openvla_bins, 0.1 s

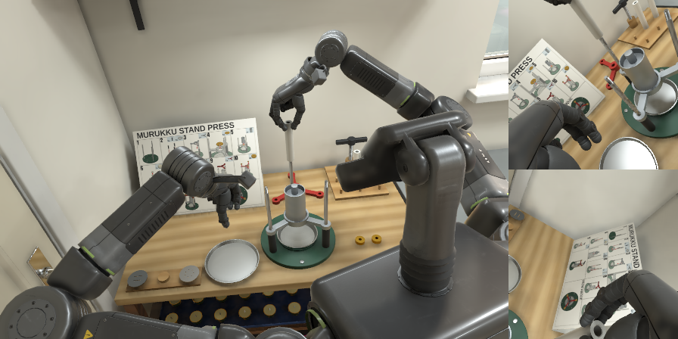R 92 -118 924, 11 80 60, -97 -6 25, 10, tips 15 35 124, 23 57 124, 5 64 125, -10 43 56, -22 42 51. L -57 101 803, 11 81 58, -23 58 -78, 44, tips 15 -17 124, 23 -76 125, 6 -76 125, -10 -40 66, -22 -39 59. Base. Camera 794, -11 -81 -58

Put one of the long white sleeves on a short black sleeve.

129 139 136 128 128 128 0 128 128 128 128 128 128 128 128 128 128 128 128 128 128 128 128 128 128 128 128 128 118 128 128 128 128 128 128 128 128 128 128 128 128 128 128 128 128 128 128
